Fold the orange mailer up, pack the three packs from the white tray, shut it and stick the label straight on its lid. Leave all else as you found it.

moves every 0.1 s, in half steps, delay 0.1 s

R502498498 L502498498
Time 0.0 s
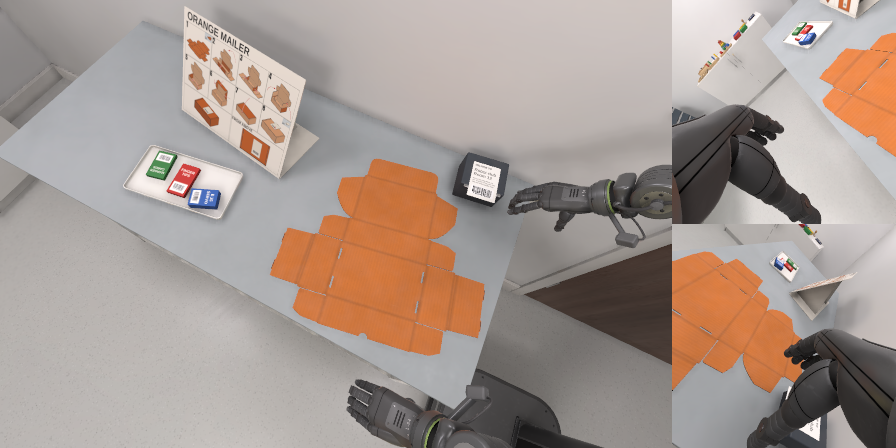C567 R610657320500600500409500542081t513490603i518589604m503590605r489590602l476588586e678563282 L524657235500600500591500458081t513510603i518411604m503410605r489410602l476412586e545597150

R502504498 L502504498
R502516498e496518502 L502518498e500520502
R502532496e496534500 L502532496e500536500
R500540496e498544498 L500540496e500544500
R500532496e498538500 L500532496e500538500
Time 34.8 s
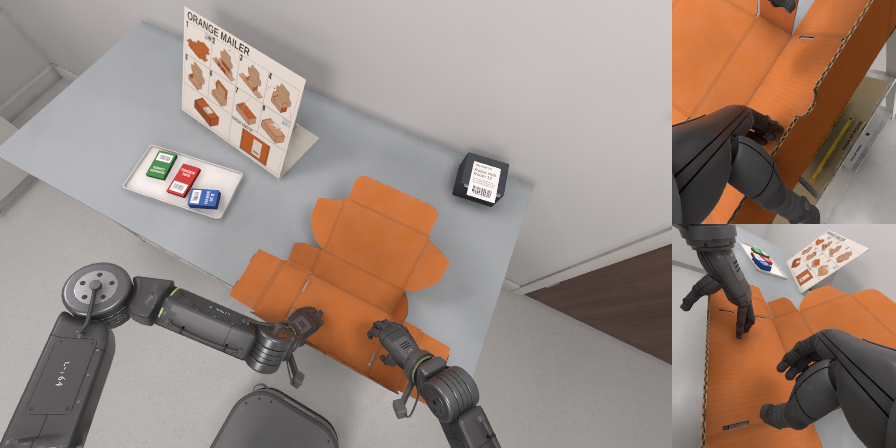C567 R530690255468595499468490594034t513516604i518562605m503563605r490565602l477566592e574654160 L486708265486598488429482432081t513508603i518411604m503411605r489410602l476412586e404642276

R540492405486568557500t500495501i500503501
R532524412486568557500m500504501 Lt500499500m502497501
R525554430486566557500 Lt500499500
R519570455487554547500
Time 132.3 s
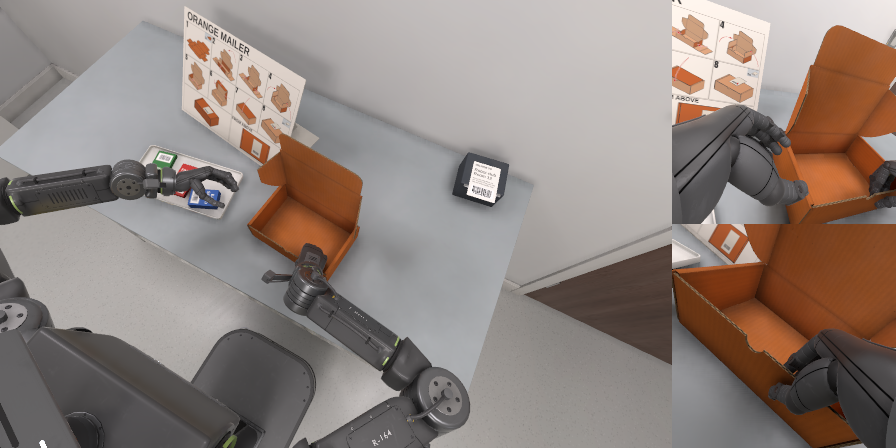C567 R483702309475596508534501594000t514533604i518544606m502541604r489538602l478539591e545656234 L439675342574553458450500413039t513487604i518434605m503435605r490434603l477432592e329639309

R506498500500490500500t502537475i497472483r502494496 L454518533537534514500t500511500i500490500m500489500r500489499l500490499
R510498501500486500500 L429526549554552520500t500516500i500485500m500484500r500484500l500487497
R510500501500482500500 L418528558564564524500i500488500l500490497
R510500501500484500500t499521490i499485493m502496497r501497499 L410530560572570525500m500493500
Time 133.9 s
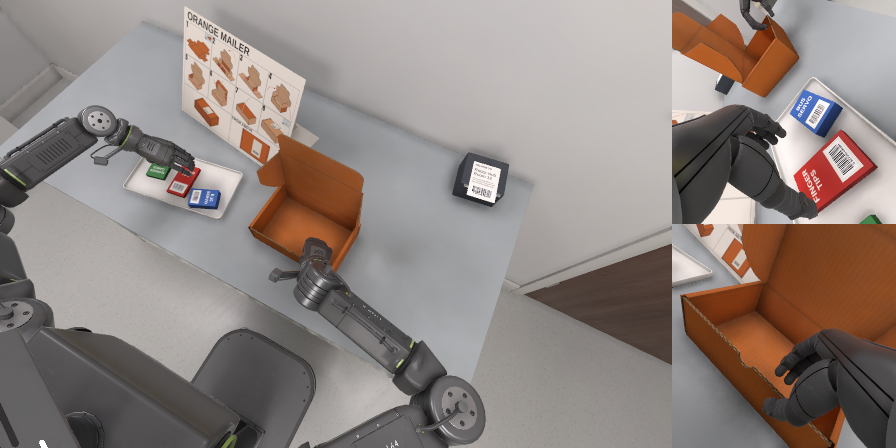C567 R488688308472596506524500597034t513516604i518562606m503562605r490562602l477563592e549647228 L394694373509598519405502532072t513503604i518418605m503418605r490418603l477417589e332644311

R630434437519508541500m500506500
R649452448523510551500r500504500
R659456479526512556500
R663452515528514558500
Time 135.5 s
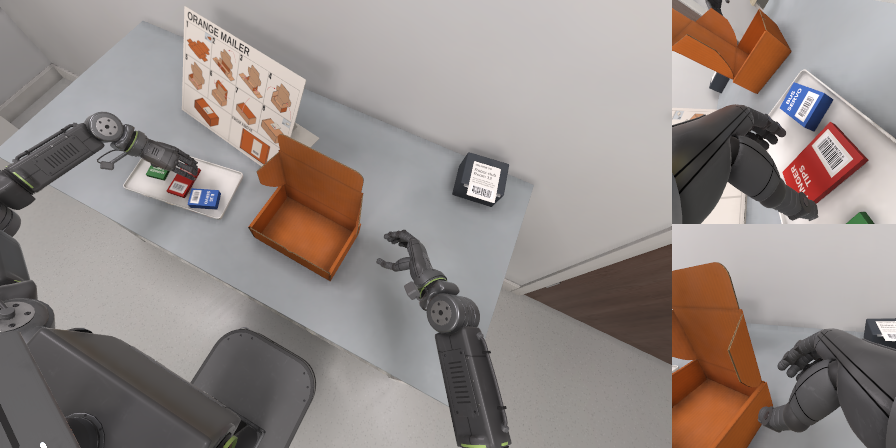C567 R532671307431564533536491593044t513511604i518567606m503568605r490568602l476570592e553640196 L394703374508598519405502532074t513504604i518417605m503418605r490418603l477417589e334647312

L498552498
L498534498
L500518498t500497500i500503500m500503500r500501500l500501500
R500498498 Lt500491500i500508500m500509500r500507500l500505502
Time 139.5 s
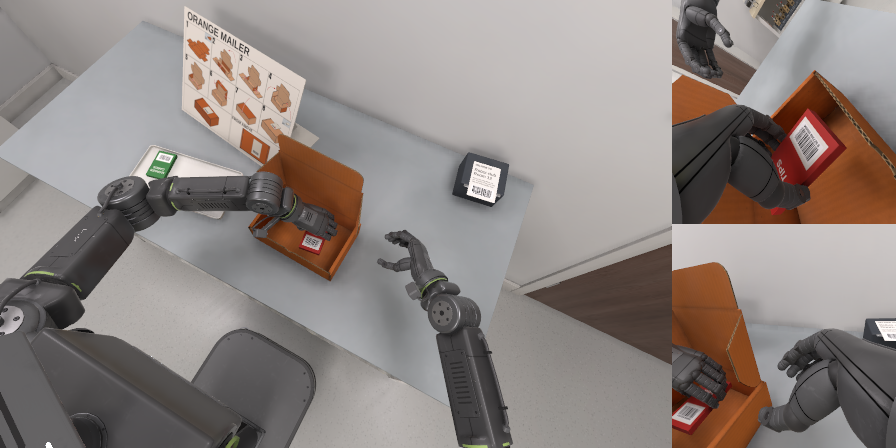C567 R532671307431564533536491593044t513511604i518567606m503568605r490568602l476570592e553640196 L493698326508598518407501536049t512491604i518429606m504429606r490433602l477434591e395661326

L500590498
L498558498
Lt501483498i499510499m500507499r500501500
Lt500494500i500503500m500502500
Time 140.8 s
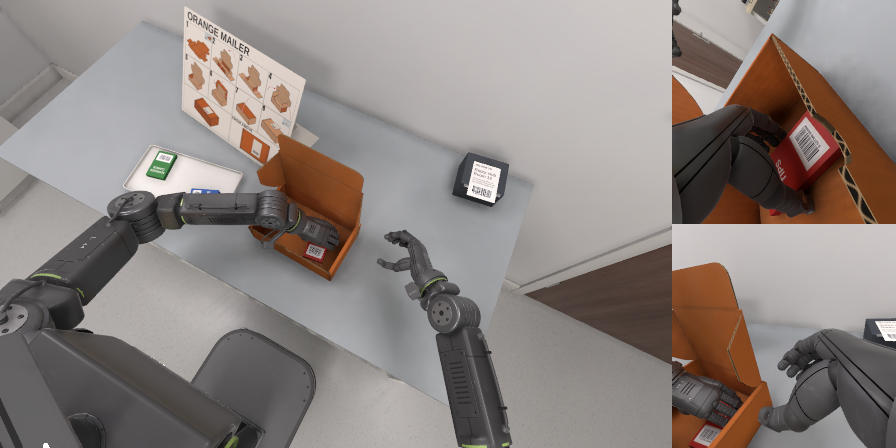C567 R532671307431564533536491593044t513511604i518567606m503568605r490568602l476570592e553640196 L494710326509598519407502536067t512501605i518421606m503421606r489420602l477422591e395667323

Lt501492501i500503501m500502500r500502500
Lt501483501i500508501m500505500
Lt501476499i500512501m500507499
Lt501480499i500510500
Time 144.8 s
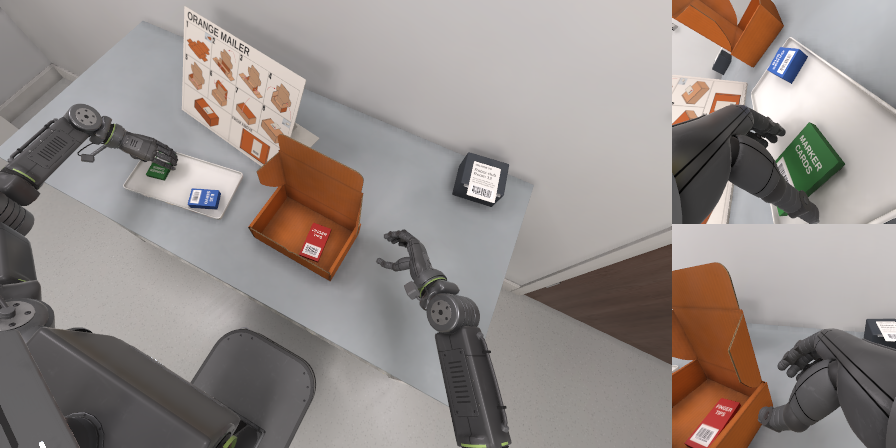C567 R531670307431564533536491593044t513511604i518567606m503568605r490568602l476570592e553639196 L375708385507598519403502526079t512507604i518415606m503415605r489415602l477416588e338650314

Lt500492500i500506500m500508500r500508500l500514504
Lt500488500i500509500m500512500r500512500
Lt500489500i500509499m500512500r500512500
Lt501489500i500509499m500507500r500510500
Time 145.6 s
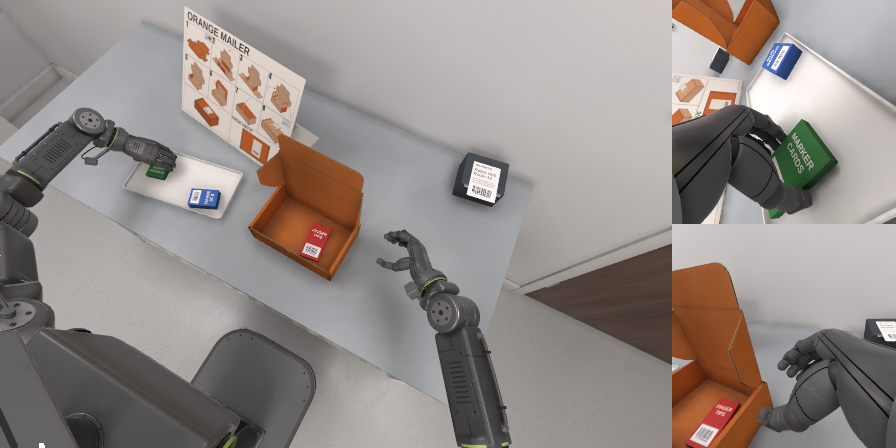C567 R532670307431564533536491593044t513511604i518567606m503568605r490568602l476570592e553640196 L375709384507598520403502526054t512496604i517429605m503429605r489431602l477430592e338650314

Lt501477498i500509500m500505499
Lt501475497i500511500m500506499r500503500
Lt501475496i500512499m500508498l500501500
hold
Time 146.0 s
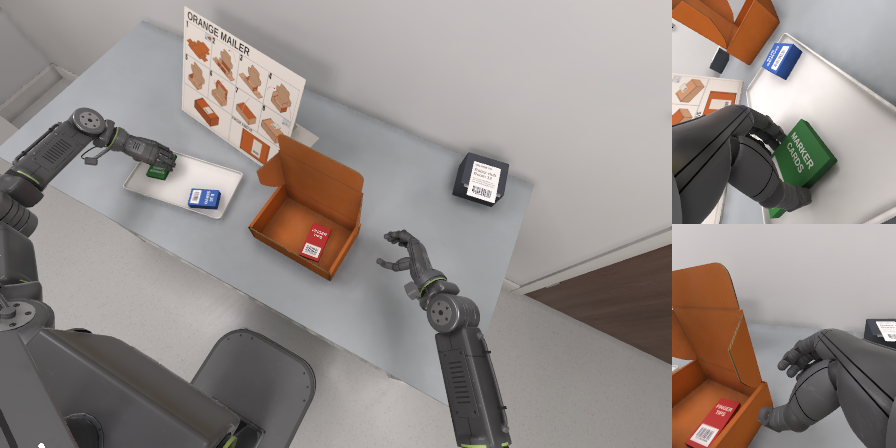C567 R532670307431564533536491593044t513511604i518567606m503568605r490568602l476570592e553640196 L375709384507598520403502526051t512493605i517429606m503429605r489431602l476432592e338650314

hold
L500486498m500508499
L502464498
L507412491e475460492
L519368481t500477497i500513499r501503499e465444486
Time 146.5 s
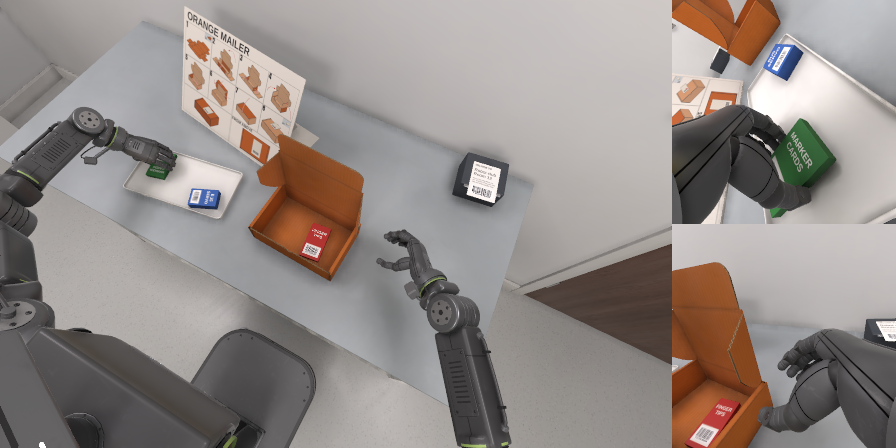C567 R532670307431564533536491593044t513511604i518567606m503568605r490568602l476570592e553640196 L375707385507598520403502526051t512492604i517429605m503429606r489433602l476433592e336648314

L553358450e454436475
L589378420500502500500
L623412391500504498500
L640436376500506498500
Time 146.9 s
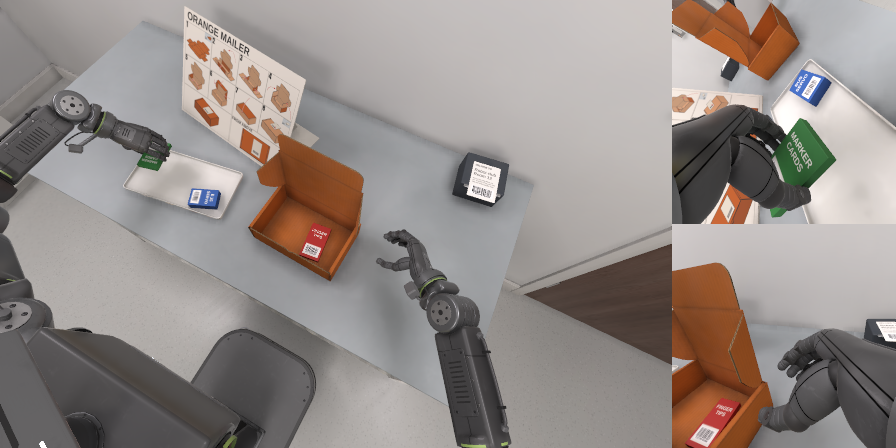C567 R531670307431564533536491593044t513511604i518567606m503568605r490568602l476570592e553640196 L384687377506598520403501526051t512492605i518429605m503429606r490433602l476433592e329639309

L649452370498508498500
L653460369498508498500
L660468377498508498500
L669476386498508498500e556534550
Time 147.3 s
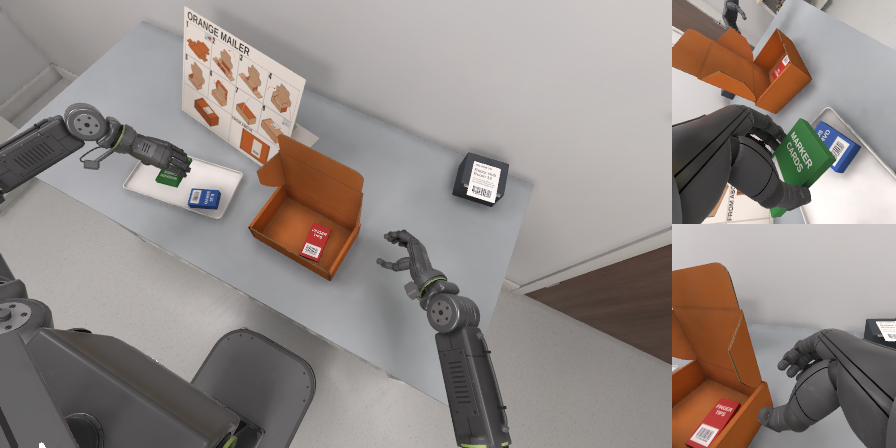C567 R532670307431564533536491593044t513511604i518567606m503568605r490568602l476570592e553640196 L406679358507598520404500529051t512492605i518429605m503429606r490433602l476433592e329638309

L677486398e585546568
L684494409500508496500e607552577
L687498415500508496500e632554579
L689500419e652548576
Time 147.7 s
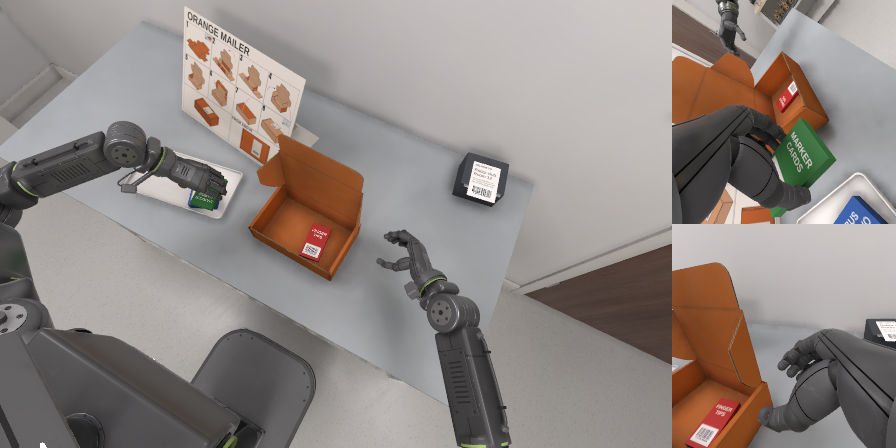C567 R532670307431564533536491593044t513511604i518567606m503568605r490568602l476570592e553640196 L434677342507598519405501532051t512492605i518429605m503429606r490433602l476433592e343646320

L689500419500506498500
L691502421
L692506431
L691520445
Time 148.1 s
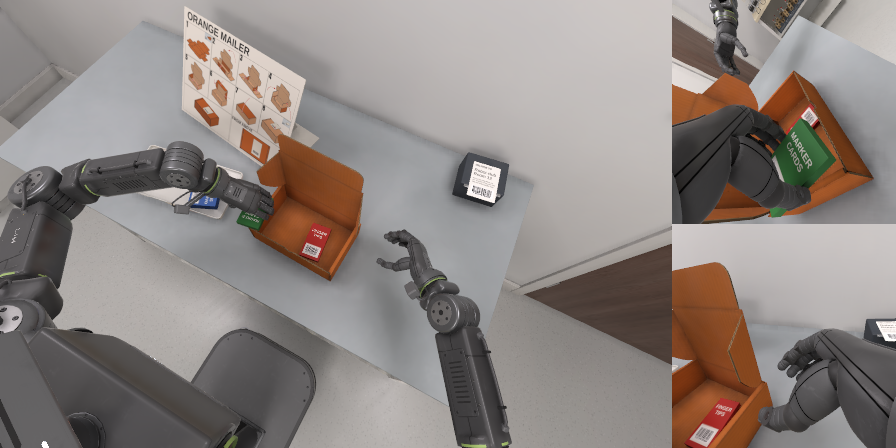C567 R532670307431564533536491593044t513511604i518567606m503568605r490568602l476570592e553640196 L463678330508598518406501535051t512492605i518429605m503429606r490433602l476433592e370652329

L670556462
L641596478
L590624490
L548630495
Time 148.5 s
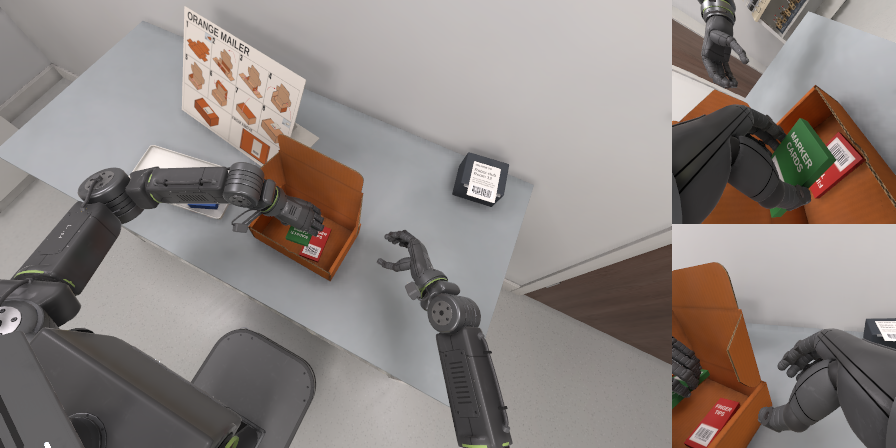C567 R532671307431564533536491593044t513511604i518567606m503568605r490568602l476570592e553640196 L489687325508598518406501535051t512492605i518429605m503429606r490433602l476433592e393658328

L516614497
L502590498
L498556498
L498530498t500483498i500510499m501507499r500501500
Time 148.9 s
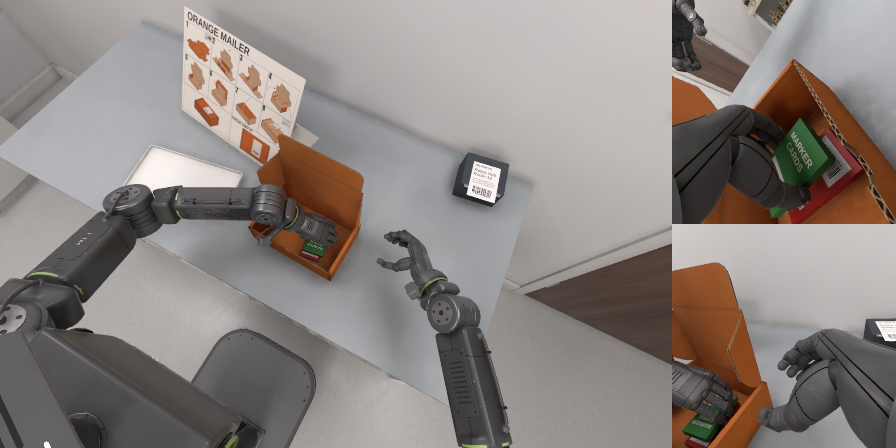C567 R532670307431564533536491593044t513511604i518567606m503568605r490568602l476570592e553640196 L493704324509598518406502535051t512492605i518429605m503429606r490433602l476433592e394665324

Lt500494500i500503500m500502500
Lt500501500i500499500m500499500r500499500l500499500
Lt500501500i500498500m500498500r500498500l500498500
Lt500501500i500498500m500498500r500497500l500497500
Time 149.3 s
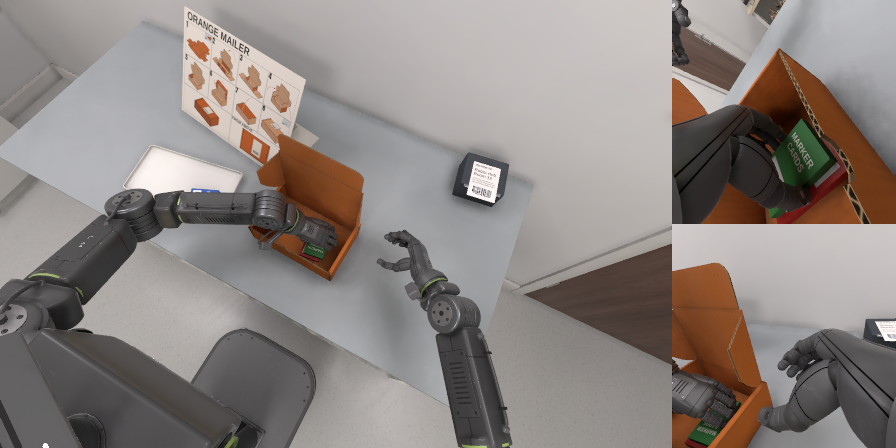C567 R532670307431564533536491593044t513511604i518567606m503568605r490568602l476570592e553640196 L493706324509598519406502535054t512494605i518428605m503428606r490433601l476433592e394666324

Lt500502500i500498500m500497500r500496500l500497500
Lt500506500i500494500m500495500r500492501l500494500
Lm500495500r500489500l501492499
Lt500505500r500488500
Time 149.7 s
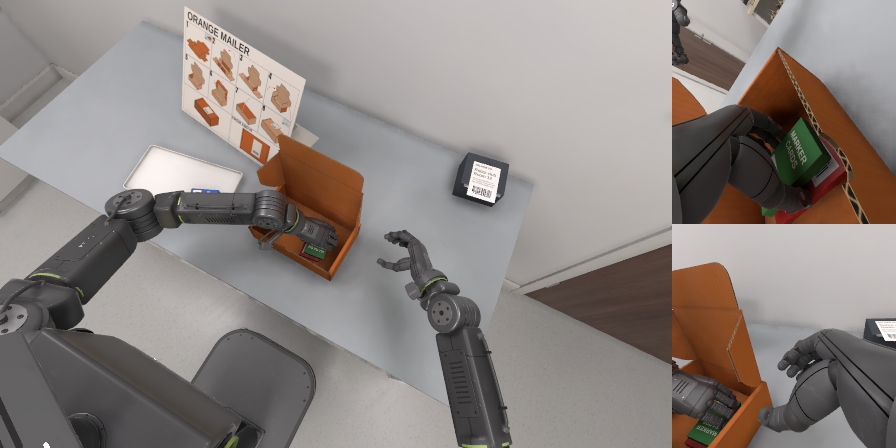C567 R532671307431564533536491593044t513511604i518567606m503568605r490568602l476570592e553640196 L493707324509598519406502535061t512497605i518423606m503424606r490427602l476427592e394666324

Lt501504500i500499500r500495500l500495498
Ll500497499
Lt501500500
hold
Lt500498500r500501500
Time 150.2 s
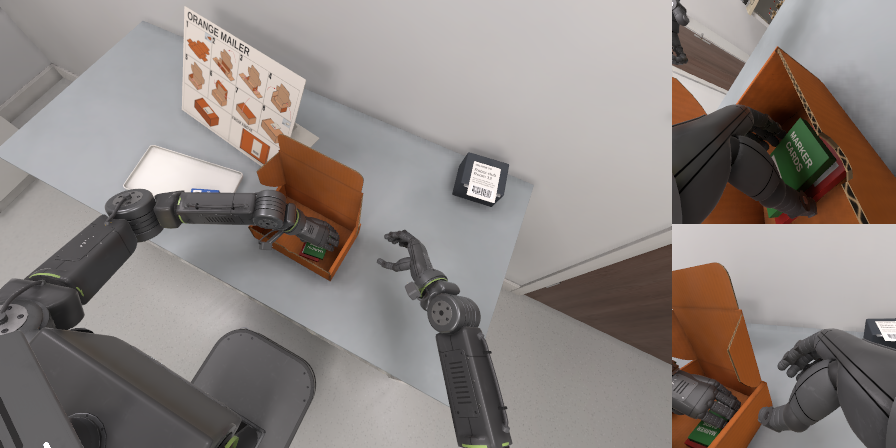C567 R532670307431564533536491593044t513511604i518567606m503568605r490568602l476570592e553640196 L493707324509598519406502535067t513501605i518421605m503421606r490420602l477420590e394666324

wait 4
L496498500
hold
hold
hold
L498480498
L496454498
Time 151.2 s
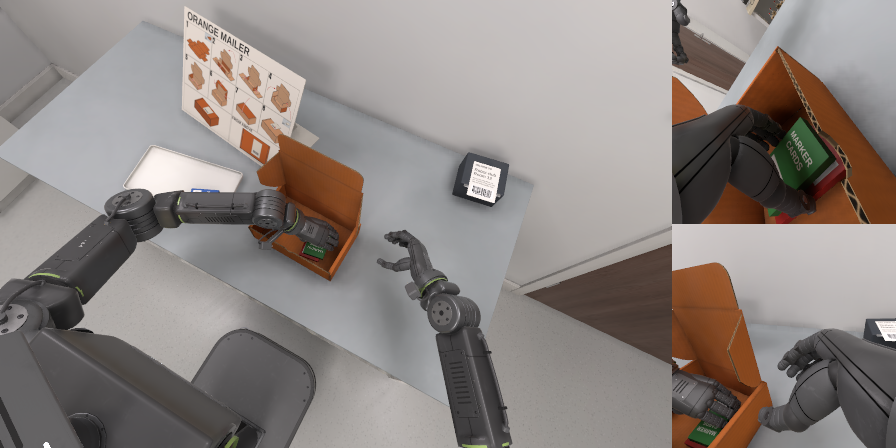C567 R532670307431564533536491593044t513511604i518567606m503568605r490568602l476570592e553640196 L493707324509598519406502535066t513500605i518421605m503421606r490421602l477420590e394666324

L490398499e498452524
L474354498e486432533
L429348493e444430534
L377372492498496500500t500504500i500496500m500496500r500496500l500497499
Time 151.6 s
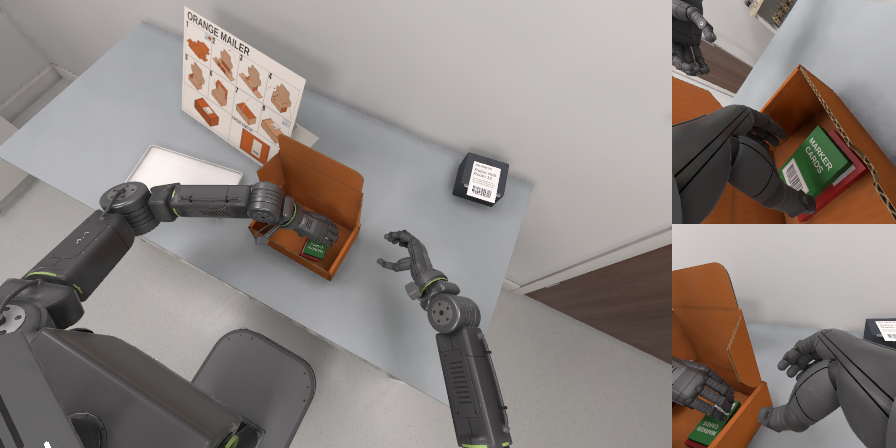C567 R532671307431564533536491593044t513511604i518567606m503568605r490568602l476570592e553640196 L491692324509598519406502535066t513500605i518421605m503421606r490421602l477420590e391658328

L332416507494492502500t500509499i500492500m500491500r500493500l500493496
L305450527488486505500t500510499i500491499m500490500r500490500
L297474548486482505500i500494499l499494497
L296488560484480507500m500497499
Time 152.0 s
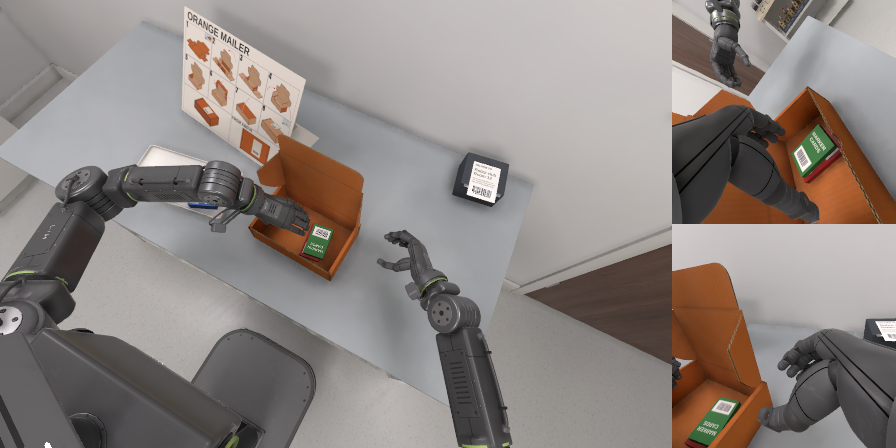C567 R532670307431564533536491593044t513511604i518567606m503568605r490568602l476570592e553640196 L467678326508598517405503531081t513509604i518412605m503412606r490412602l477416588e366652328

L298500570484480507500l499496498
L303512578484480507500
L316538591484480507500
L332564600484480505500
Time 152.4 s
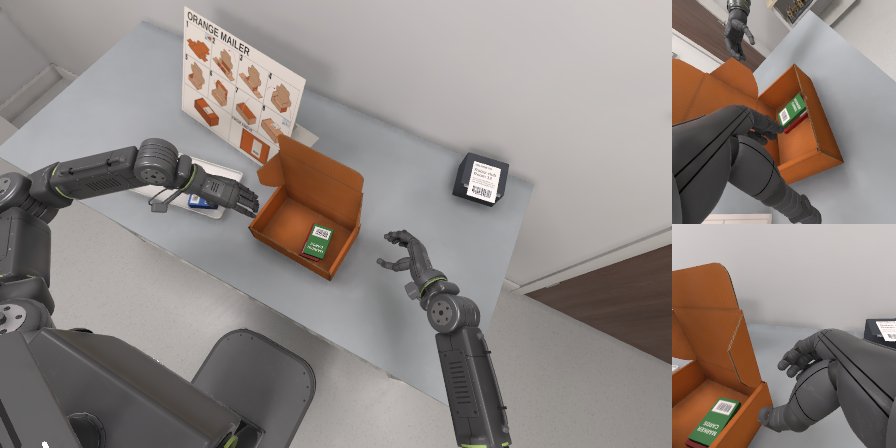C567 R532670307431564533536491593044t513511604i518567606m503568605r490568602l476570592e553640196 L436678337504599509402502520081t513511603i518411604m503411605r490410602l476412586e339645317

L359586602486480505500e445480458
L386592594486480505500
L424570565492484505500
L458540537496490504500
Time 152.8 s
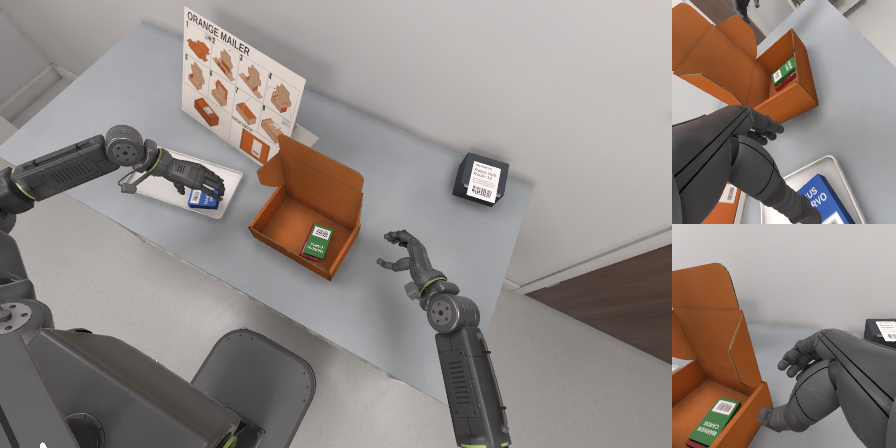C567 R532670307431564533536491593044t513511604i518567606m503568605r490568602l476570592e553640196 L414691353501600501401501510081t513511603i518411604m503411605r490410602l476412586e332643312

hold
hold
L498500498
hold
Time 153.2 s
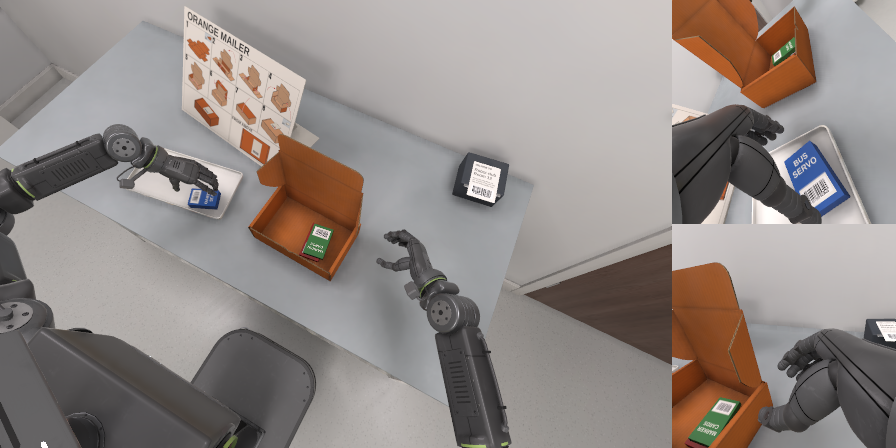C567 R532670307431564533536491593044t513511604i518567606m503568605r490568602l476570592e553640196 L411694356500600500400500507081t513511603i518411604m503411605r490410602l476412586e332644312

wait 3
L502500498
hold
hold
L500498498
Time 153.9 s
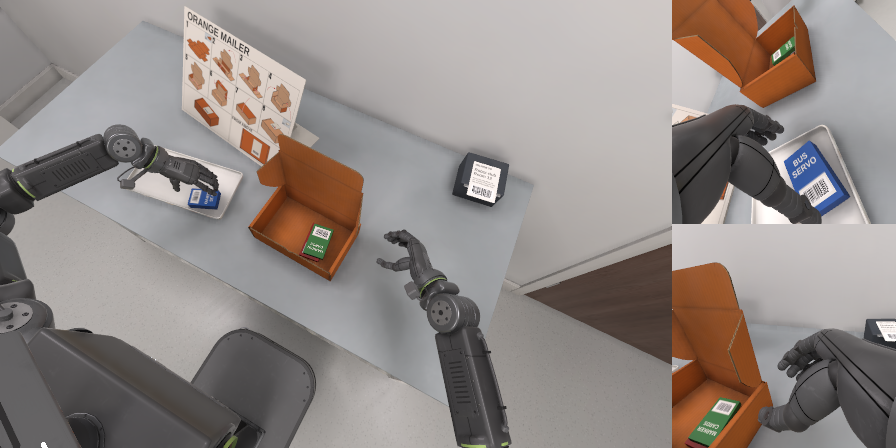C567 R532670307431564533536491593044t513511604i518567606m503568605r490568602l476570592e553640196 L411694356500600500400500507081t513511603i518411604m503411605r490410602l476412586e332644312

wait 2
L500530498
L502560498
L502580498
L500576498
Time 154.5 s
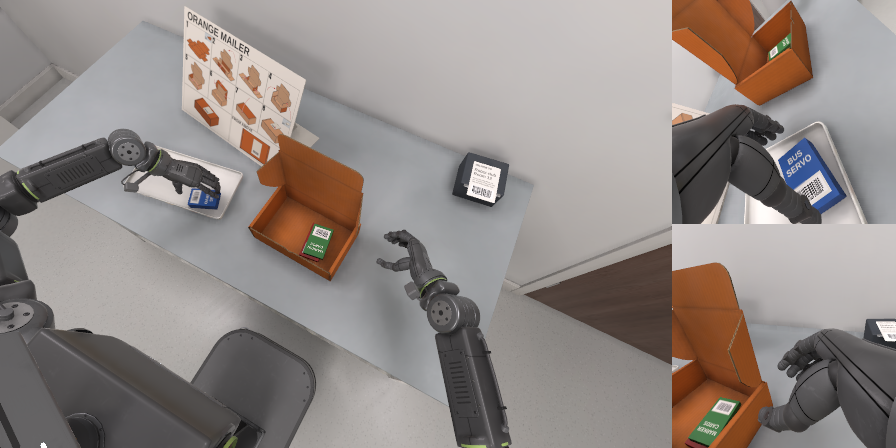C567 R532670307431564533536491593044t513511604i518567606m503568605r490568602l476570592e553640196 L412701356500600500400500507081t513511603i518411604m503411605r490410602l476412586e333646312

L498552498
L498530498t500493501i500503501m500504500r500503500l500502501
Lt500491501i500508501m500506500r500506500l501506503
Lt500491501i500508501l501507504
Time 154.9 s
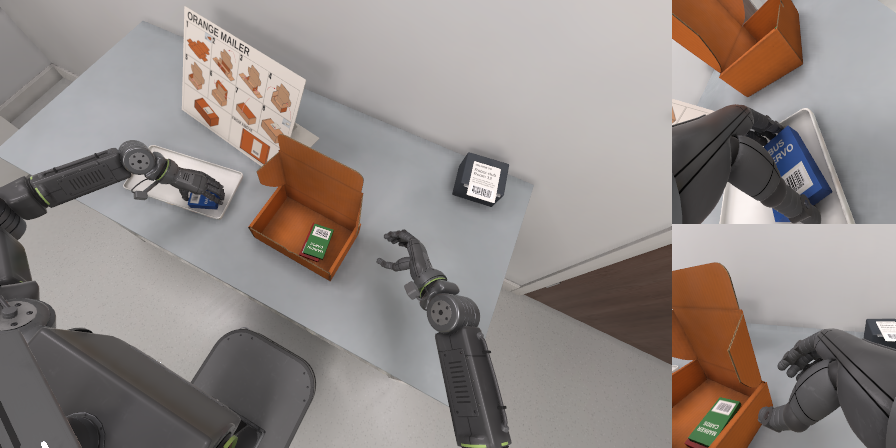C567 R532670307431564533536491593044t513511604i518567606m503568605r490568602l476570592e553640196 L411708356500600500400500507079t513506604i518414605m503414605r490413602l476414587e334649312

Lt500499500i500502500m500506500r500505500
L500498498t500496501i500501500m500501500r500507500l500501500
Lt500487502i500506502m500503501r500506500l500502501
Lt500477502i500511502m500504501r500502501
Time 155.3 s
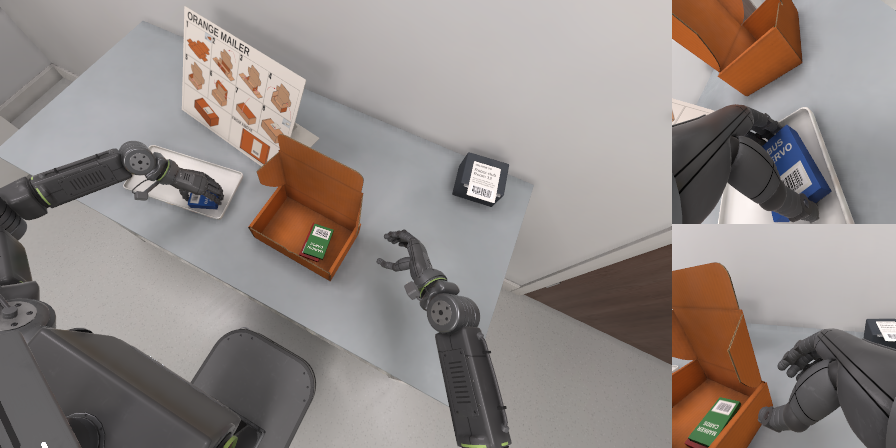C567 R532670307431564533536491593044t513511604i518567606m503568605r490568602l476570592e553640196 L412708356500600500400500507076t513505604i518417605m503417605r490418602l477419589e334649312

Lt500471500i499513502m500506500r500503501
Lt500473500m500506500
Li499514502m500507500r500504501
hold
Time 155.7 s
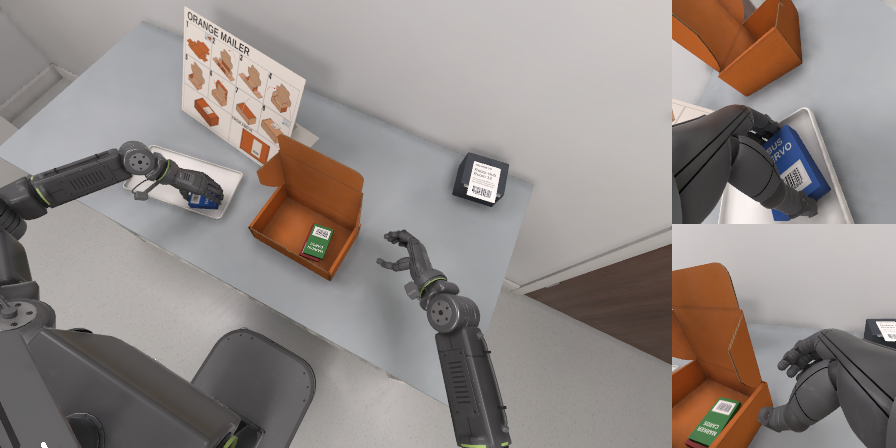C567 R532670307431564533536491593044t513511604i518567606m503568605r490568602l476570592e553640196 L412708356500600500400500507073t513502605i517416605m503417605r489417602l477420590e334649312

hold
L500484498
L500462498r501503500
L504410494
L511364483
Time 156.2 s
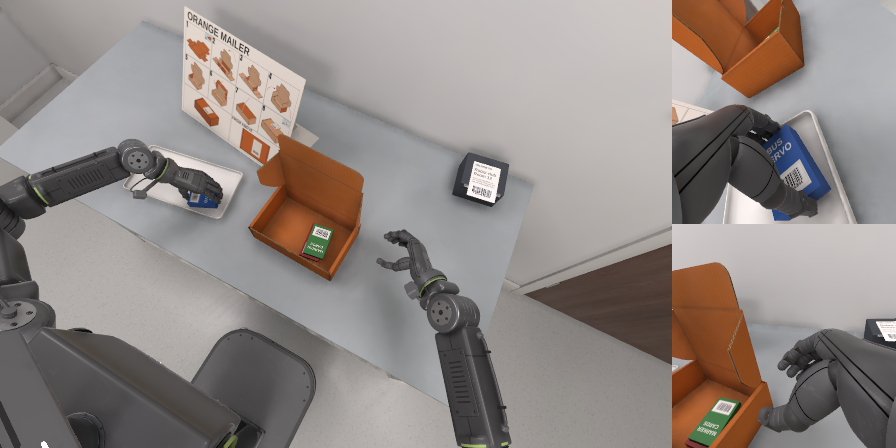C567 R532670307431564533536491593044t513511604i518567606m503568605r490568602l476570592e553640196 L412703356500600500400500507073t513502605i517416605m503416605r490416602l477420590e334647312

L537344455500502500500
L567354423500506500500
L608394404498508500500t499475500i500515502r500504501
L642432400498510500500e574518557
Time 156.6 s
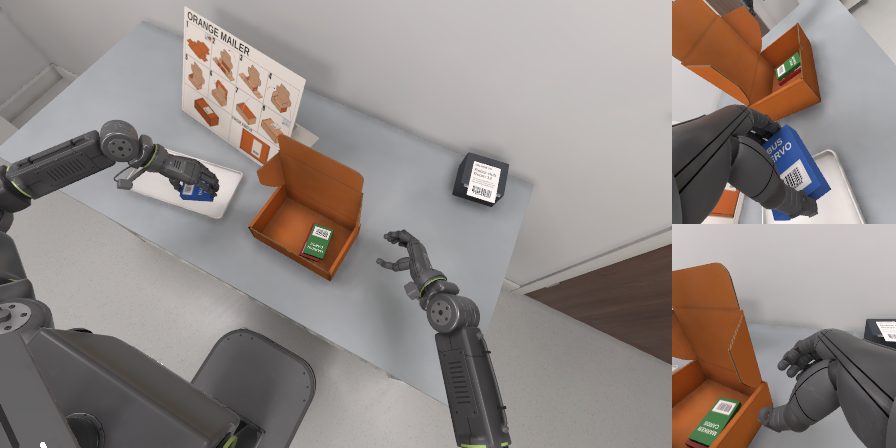C567 R531670307431564533536491593044t513511604i518567606m503568605r490568602l476570592e553640196 L420681347500600501400500509073t513502605i517416605m503416605r490416602l477420590e334642313

L668468406498508500500
L681486416500508498500
L687496419500508498500
L689500423500508498500
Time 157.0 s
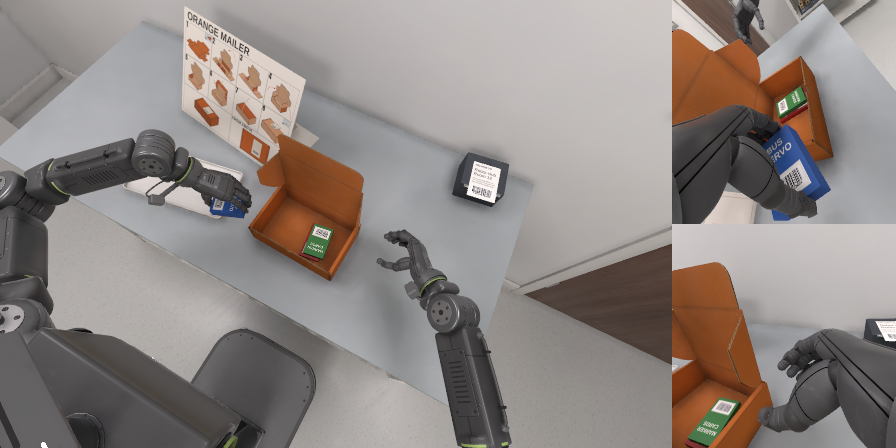C567 R532671307431564533536491593044t513511604i518567606m503568605r490568602l476570592e553640196 L447677333499600500401499513073t513502605i518416605m503416605r490416602l477420590e353648325

L692506431500508498500
L693514443e690522529
L686538465502504498500
L667566487
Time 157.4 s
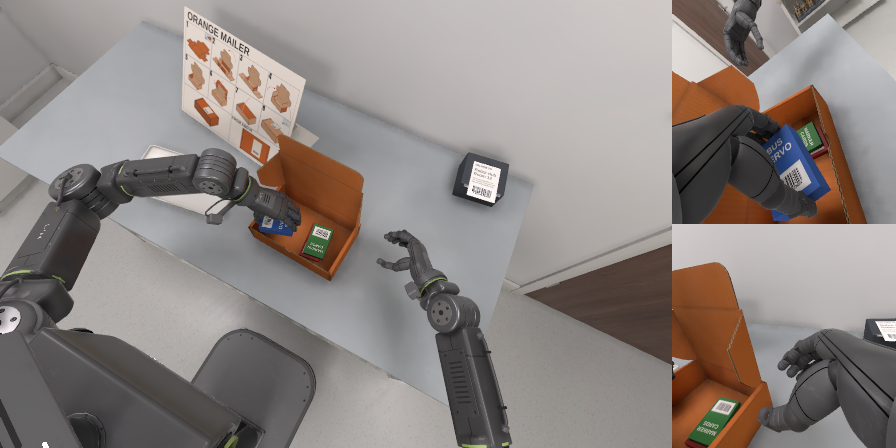C567 R532671307431564533536491593044t513511604i518567606m503568605r490568602l476570592e553640196 L477680324499600499401499517073t513502605i518416605m503416605r490416602l477420590e382653330

L622596500
L572612503
L530608502
L508588501
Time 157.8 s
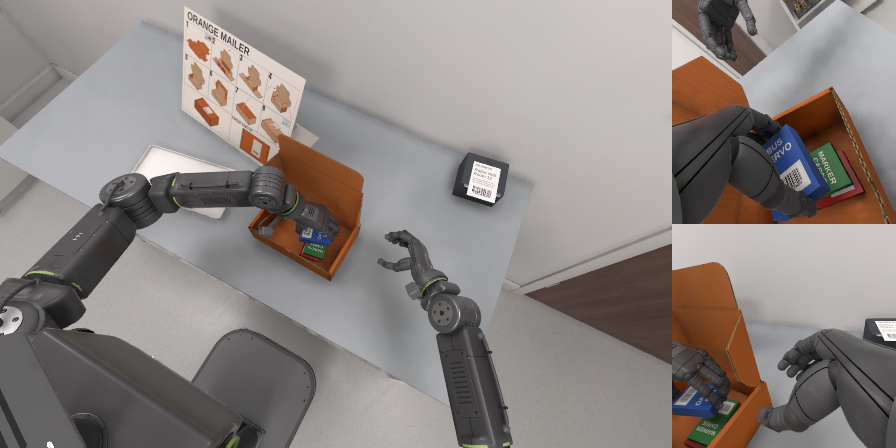C567 R532671307431564533536491593044t513511604i518567606m503568605r490568602l476570592e553640196 L493695324499600500401499517073t513502605i518416605m503416605r490416602l477420590e397659327

L498558500
Lt499482501i500511502m500506501r500502500
L498512498t500494501i500504501m500502500r500501500
Lt500501500i500499500m500499500r500499500
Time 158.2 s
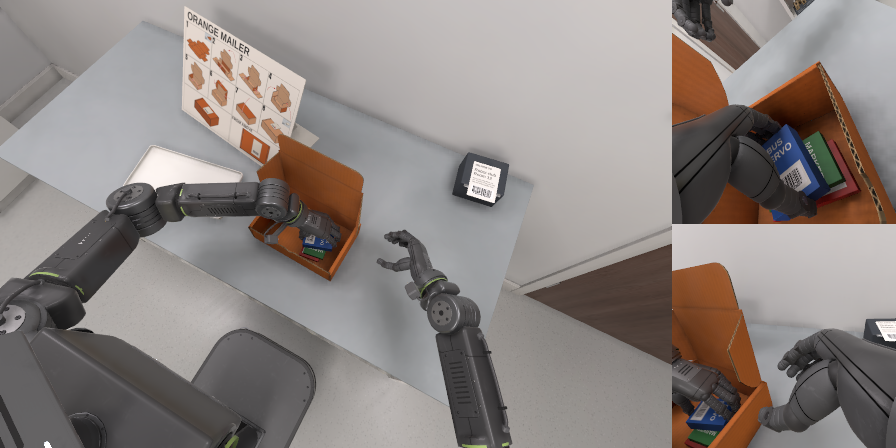C567 R532670307431564533536491593044t513511604i518567606m503568605r490568602l476570592e553640196 L493702324499600500401499517074t512503604i518416605m503416605r490416602l477420590e397663325

Lt500501500i500499500r500499500l500499499
Lt500501500i500498500m500498500r500498500l500498499
Lt500501500i500498500m500497500r500497500l500497499
Lt500505499i500497499m500495500r500495500l500494497
Lt501506499i500498499l500493497
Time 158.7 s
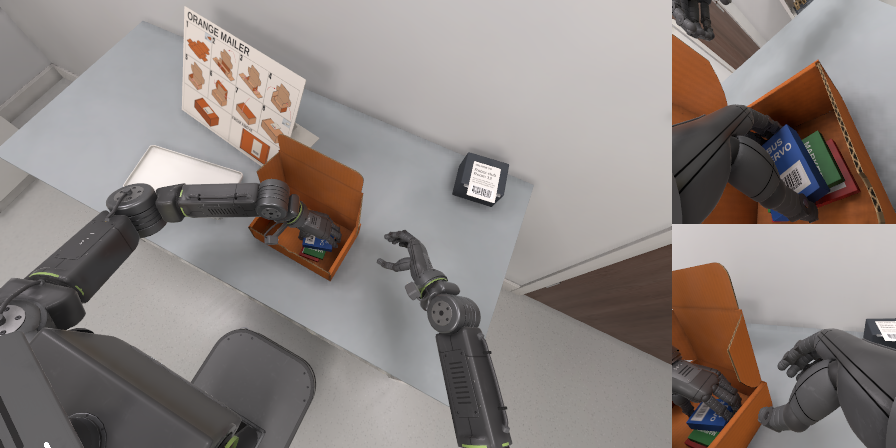C567 R532670307431564533536491593044t513511604i518567606m503568605r490568602l476570592e553640196 L493702324500600500401500517081t512506604i518412605m503413605r489413602l477419589e397663325

Lt500504499i500498499l499494497
hold
L496500500
hold
